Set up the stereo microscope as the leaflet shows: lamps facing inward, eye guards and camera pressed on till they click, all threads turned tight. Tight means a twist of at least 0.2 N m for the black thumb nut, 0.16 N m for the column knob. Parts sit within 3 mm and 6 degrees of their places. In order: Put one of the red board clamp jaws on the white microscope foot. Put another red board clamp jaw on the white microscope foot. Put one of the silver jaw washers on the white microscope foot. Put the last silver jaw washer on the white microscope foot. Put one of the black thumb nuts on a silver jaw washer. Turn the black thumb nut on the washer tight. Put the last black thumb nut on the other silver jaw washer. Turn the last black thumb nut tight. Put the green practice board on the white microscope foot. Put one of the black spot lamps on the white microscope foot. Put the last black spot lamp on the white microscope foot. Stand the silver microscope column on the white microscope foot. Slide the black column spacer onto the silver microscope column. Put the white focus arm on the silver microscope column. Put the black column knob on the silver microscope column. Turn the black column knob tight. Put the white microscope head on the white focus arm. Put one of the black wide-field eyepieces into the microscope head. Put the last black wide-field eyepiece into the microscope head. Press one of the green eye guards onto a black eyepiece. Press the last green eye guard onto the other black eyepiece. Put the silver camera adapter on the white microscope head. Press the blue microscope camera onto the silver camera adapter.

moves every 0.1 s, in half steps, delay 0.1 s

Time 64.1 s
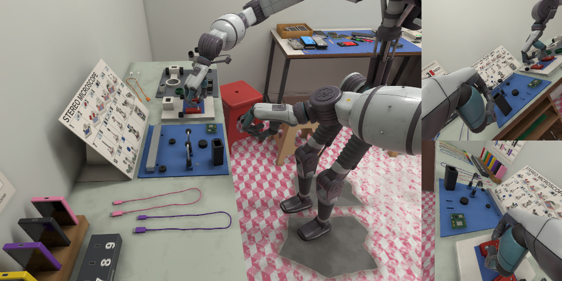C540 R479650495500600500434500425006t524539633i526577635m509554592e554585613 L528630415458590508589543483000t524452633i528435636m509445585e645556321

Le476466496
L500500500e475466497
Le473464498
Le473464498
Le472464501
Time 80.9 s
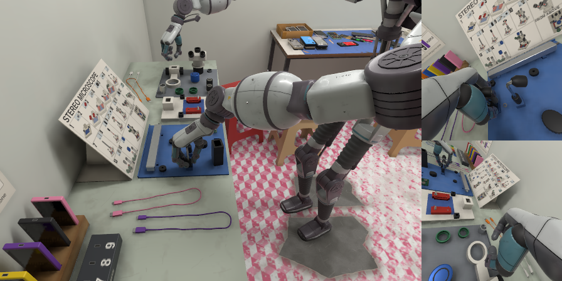C540 R446629569500600500435500424006t524539633i526577635m509554592e563556634 L476655411501600497596500529006t522457652i534431654m509429654e580551351

L500498500t502483494
L500490500i498509497
L500480500
L500474500e500480496
L500470500
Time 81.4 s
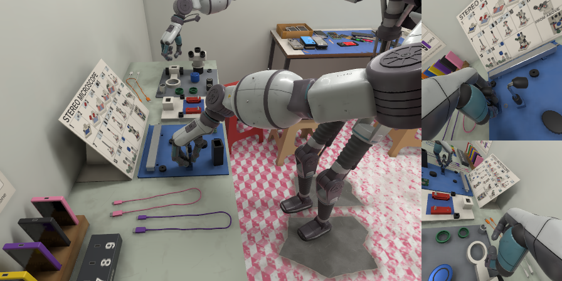C540 R446629569500600500435500424006t524539633i526577635m509554592e563556634 L476652411501600497596500529006t522456652i534431654m509429654e580548350

L499460498
L500456500
L500468500
hold
L500500500
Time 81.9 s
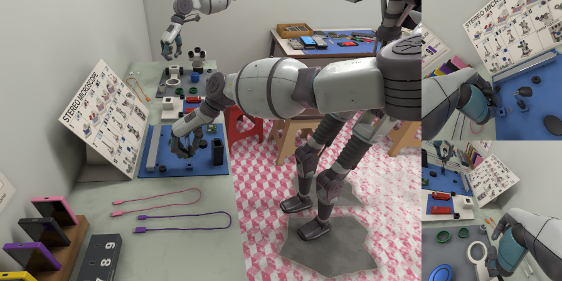C540 R446629569500600500435500424006t524539633i526577635m509554592e563556634 L476643411501600497596500529006t522456652i534431654m509429654e581544348

hold
hold
hold
R505488475500502500500 L505484482500508500500e514480484
R510476446500506500500 L510470460500518500500e533466467
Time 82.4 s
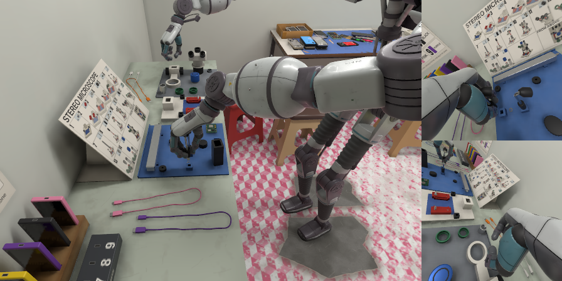C540 R446629569500600500435500424006t524539633i526577635m509554592e563556634 L476643411501600497596500529006t522456652i534431654m509429654e581544348

R516468417500510500500 L516462428503528501500t502482494i497511496m499510496e556458450
R521472399500514500500 L522470408504534500500t502479493i497512495m499511495e569460441
R523480388500514500500 L525478394504538500500t503476491i497513494m499512494e573460444
R522482386500514500500 L522484393504538500500e567460452
R519484393500512500500 L519486396503536501500i497512495e557458463
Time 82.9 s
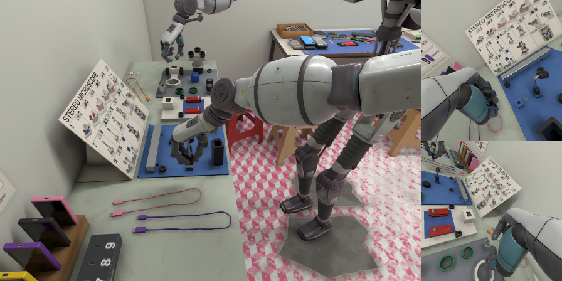C540 R450623548500600500428500431006t524539633i526577635m509554592e559558631 L481636393500600498600500504005t522456652i534432654m509429654e595535336

R520490397500512500500 L522494401503534498500
R519490396500512500500 L518498410503532498500
R520490390500514500500 L515500419503528501500
R523494388500514500500 L512510438503522501500
R521496387501514502500 L509514454502516499500
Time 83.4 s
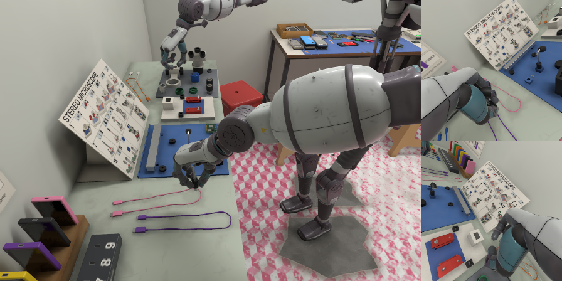C540 R455619519501600500420501440006t524539633i526577635m509554592e551567621 L486635368500600500597500474005t522456652i534432654m509429654e606528329

R521496387501514502500 L504514473500510500500
R522500389500512500500 L501510487500504500500
R522502389500512500500e458540420 L501506497500502500500e498500501
R522504389501514502500e458538413
R522508386501514502500e464540407
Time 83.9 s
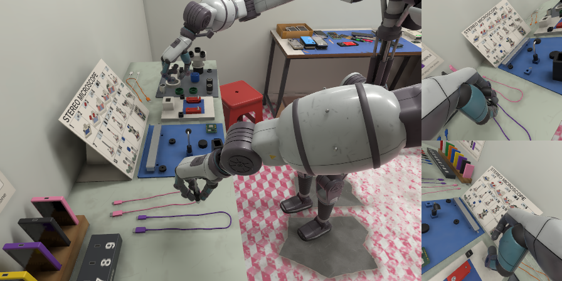C540 R461619486500600500412500452006t524539633i526577635m509554592e538581597 L487638362500600500594500466005t522456652i534432654m509429654e609532328

R522510386500514500500e468540402
R522516389500514500500e471538400
R523520391501514502500e475538397
R523524391501512502500e481536396
R520528390501512502500e487532394
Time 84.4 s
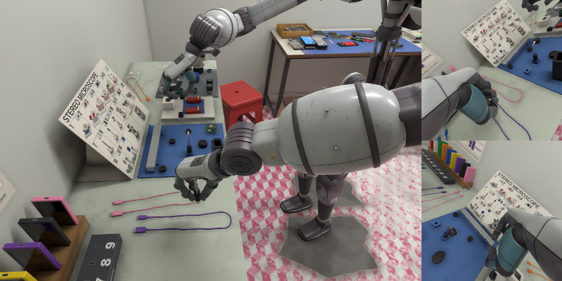C540 R466623460501600500407501463006t524539633i526577635m509554592e532589576 L487638362500600500594500466005t522456652i534432654m509429654e609532328

R520538394501514502500e494532394
R521548399501514502500e501532397
R519562407500514500500e509534406
R516572417498514501500e514534415
R514580436499512503500e519534433
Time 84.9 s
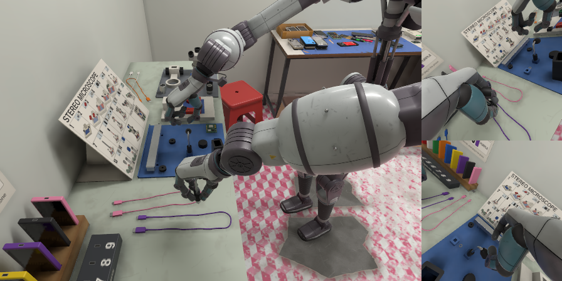C540 R472635430501600501403501476006t524539633i526577635m509554592e531599543 L487638361500600500594500466005t522456652i534432654m509429654e609531328

R509576459499510503500e522530453
R505562478499508503500e521522473
R502548492498506501500e515516486
R502536499
R502522499500502500500
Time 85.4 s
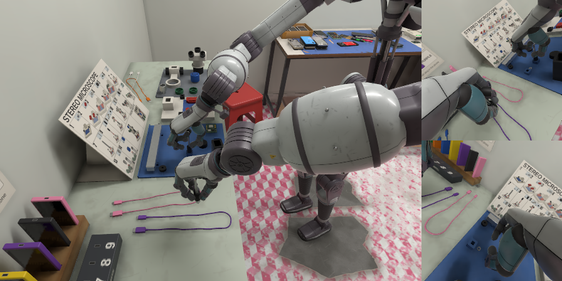C540 R473652422500600500401500484006t524539633i526577635m509554592e536605536 L487638362500600500594500466005t522456652i534432654m509429654e609532328

R499508498
hold
hold
hold
L500498500
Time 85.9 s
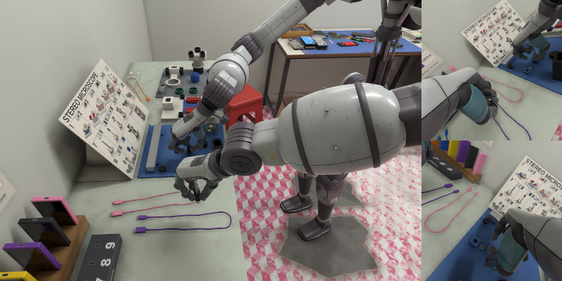C540 R474654421500600501401500485006t524539633i526577635m509554592e536605535 L487638362500600500594500466005t522456652i534432654m509429654e609532328

hold
R501504497
R501518487
R501530480
R500536486
R500536496
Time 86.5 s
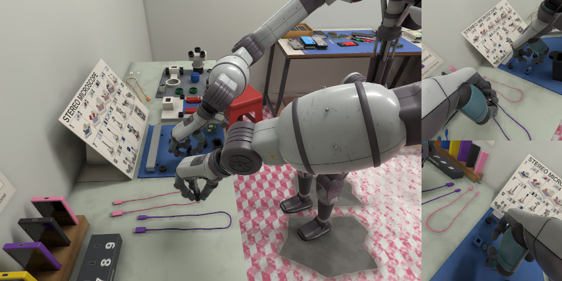C540 R474657419500600501401500485006t524539633i526577635m509554592e537606533 L487638362500600500594500466005t522456652i534432654m509429654e609532328

R501536502
R501532502
hold
R500504500
hold
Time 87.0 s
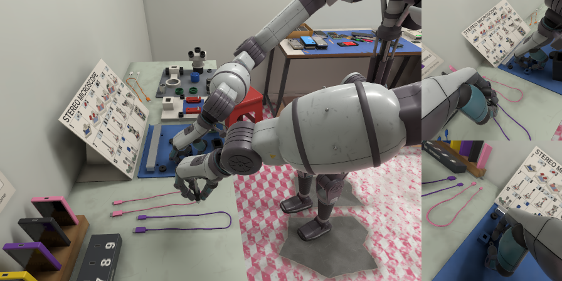C540 R474665419500600501401500485006t524539633i527577635m509554592e539609532 L487638362500600500594500466005t522456652i534432654m509429654e609531328

hold
Rt500503500i500498501
Rt500505500i500496501
Rt500505500
Rt500504500i501495500
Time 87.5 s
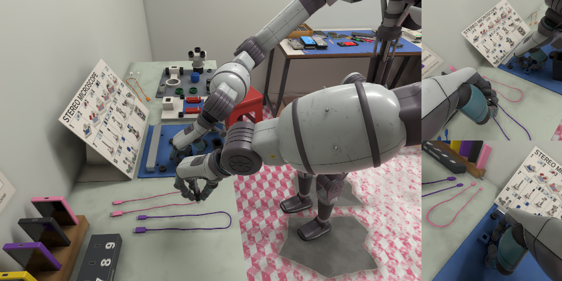C540 R473665419500600500401500485001t524543633i527575635m509554592e539609532 L487638362500600500594500466005t522456652i534432654m509429654e609532328

Rt500503500i501495500
Rt500503500i501495500
Rt500503500i500496501
Rt500499500i500500501
Rt500501498i500498499
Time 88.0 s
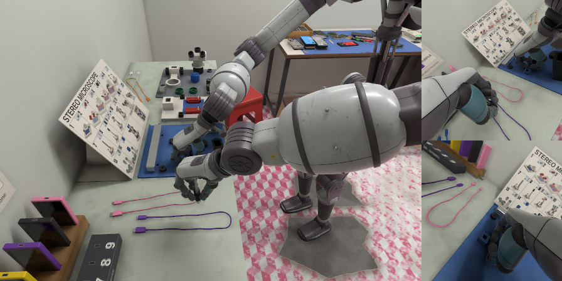C540 R473665419500600500401500485000t524546634i527571636m509554592e539609532 L487638362500600500594500466005t522456652i534432654m509429654e609532328

Rt501504497i501496498m500500496
Rt501508497i501493497
Rm500500496 Li496513495m499513493
Rm500500496
Rt501507496m500500496
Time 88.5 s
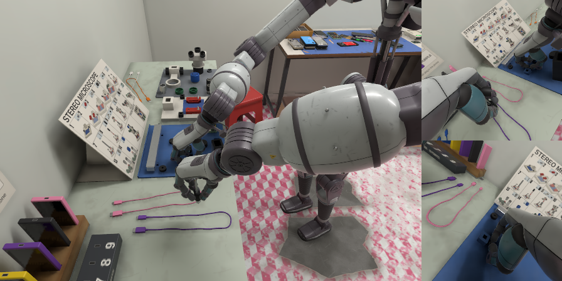C540 R474665419500600500401500485000t524546634i527571635m509554587e539609532 L487638362500600500594500466005t522456652i534432654m509429654e609532328

Rm500500496
Rm500500496
R500502500
R500494500m500500496
R500490500
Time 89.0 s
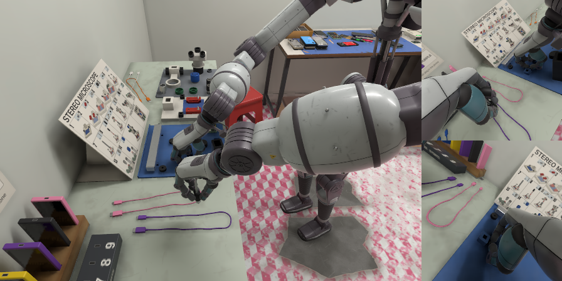C540 R474664419500600501401500485000t524546633i527571636m509554581e539609532 L487638362500600500594500466005t522456652i534432654m509429654e609532328

R500490500t501506497m500501498
Rt501504498i501495498m500502498
Rt501503498i501496498m500501500
Rm500500501
R501490502500498500500t500503498m500499502e492492505
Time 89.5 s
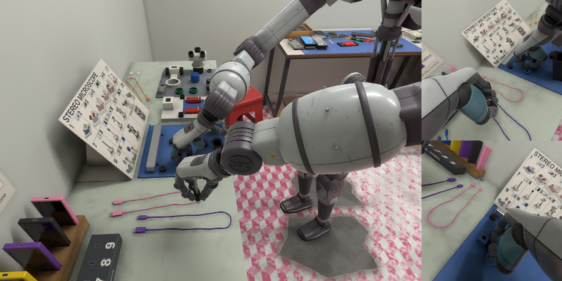C540 R474663419500600501401500485000t524546633i527570636m509556579e539609532 L487638362500600500594500466005t522456652i534432654m509429654e609531328

R502464503500490500500e484482515
R502434506500484500500t500504498m500500502e477474527
R502410511500478500500m500500501e470466535
R500398522502474499500t501505498i501496498e467460545
R497394533501472497500i501495498m500500498e466456555 Lt502477491
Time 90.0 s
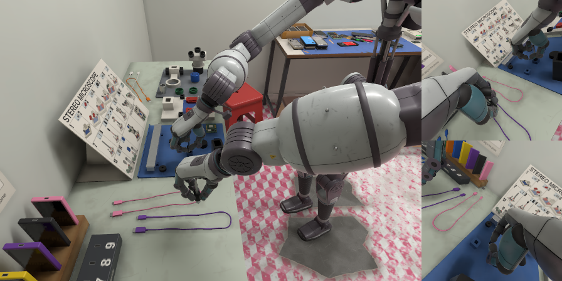C540 R474645421499600501405499470000t524546633i527570636m509555581e532601540 L487638362500600500594500466005t522456652i534432654m509429654e609532328

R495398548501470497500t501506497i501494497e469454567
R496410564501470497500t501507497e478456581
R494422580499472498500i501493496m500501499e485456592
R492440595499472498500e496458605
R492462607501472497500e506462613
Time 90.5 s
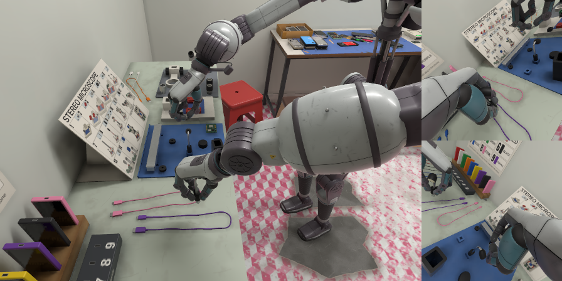C540 R473624436499600501415499448000t524546633i527570636m509556579e528592556 L487638361500600500594500466005t521456652i534432654m509429654e609531328

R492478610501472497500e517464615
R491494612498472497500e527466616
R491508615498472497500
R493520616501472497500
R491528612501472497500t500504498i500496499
